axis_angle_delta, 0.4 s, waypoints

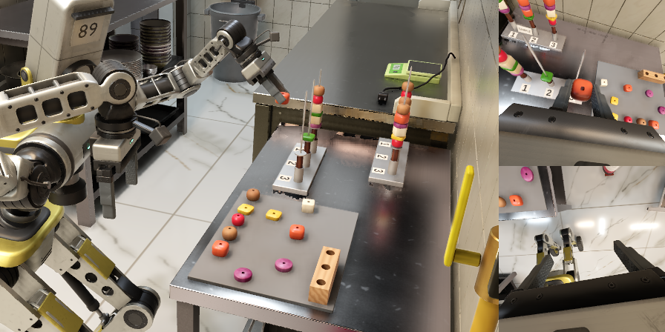R 279 -292 276, 0 0 -100, 0 -100 0, 110. L 516 308 265, 70 -11 -70, -15 -99 0, 34. Base. Camera 603 -1158 812, -10 88 -46, 99 14 5

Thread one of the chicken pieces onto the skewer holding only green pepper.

right position: 0.0 0.0 0.0
left position: 3.7 10.4 5.3; rotation: 0.31 0.94 -0.13 0.5; gripper: 3.2
base: 0.0 0.0 0.0
